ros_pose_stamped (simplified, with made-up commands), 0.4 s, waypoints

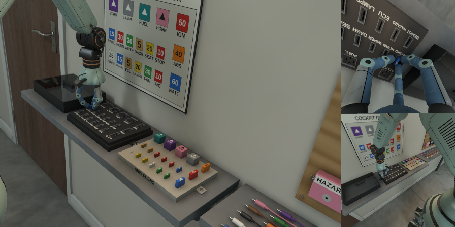R 485 24 48, 0 0 -100, 27 96 0, 16, tips 0 -18 145, 12 8 145, -12 8 145. Base. Camera -297 -698 552, 80 40 -44, 49 -86 11
pose: {position: {x: 0.4848, y: 0.0245, z: 0.0477}, orientation: {x: 0.137, y: 0.991, z: 0.000, w: 0.000}}
gripper: {position: 0.0156}
thumb: {thumb_x: 0.0000, thumb_y: -0.0180, thumb_z: 0.1453}
index: {index_x: 0.0124, index_y: 0.0081, index_z: 0.1450}
middle: {middle_x: -0.0118, middle_y: 0.0085, middle_z: 0.1448}
base: {forward: 0.0000, left: 0.0000, turn_left: 0.000}

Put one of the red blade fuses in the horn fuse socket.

pose: {position: {x: 0.4848, y: 0.0245, z: 0.0577}, orientation: {x: 0.129, y: 0.992, z: 0.000, w: -0.002}}
gripper: {position: 0.0207}
thumb: {thumb_x: 0.0000, thumb_y: -0.0188, thumb_z: 0.1452}
index: {index_x: 0.0152, index_y: 0.0090, index_z: 0.1460}
middle: {middle_x: -0.0147, middle_y: 0.0091, middle_z: 0.1458}
base: {forward: 0.0001, left: 0.0003, turn_left: 0.000}
